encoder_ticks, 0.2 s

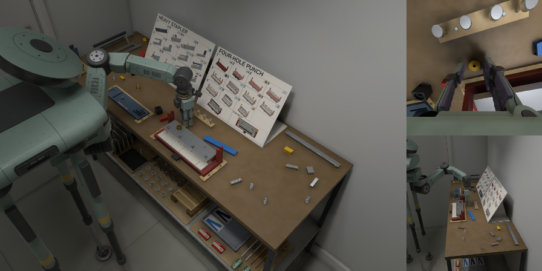R joints -58 106 89 117 76 84 -44, 656 -14 33, 0 0 -100, -26 -97 0, 40. Torso joints 615. Base. Camera -123 -926 1201, 48 49 -73, 71 -70 0
1390,3250,3064,3383,2911,2999,1548,40,615,0,0,2048

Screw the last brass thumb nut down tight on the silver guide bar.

1391,3243,3076,3387,2923,2991,1545,40,615,0,0,2048
